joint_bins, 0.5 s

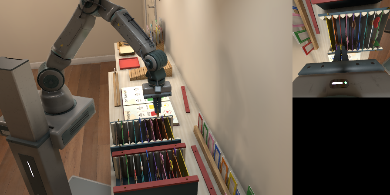R joints 55 35 -45 104 30 54 40, 79 -495 212, 1 0 -100, -45 89 0, 2. Torso joints 588. Base. Camera -811 -805 847, 79 32 -52, 34 -94 -5

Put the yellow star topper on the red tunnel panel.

147 137 131 117 132 132 114 0 128 128 128 128
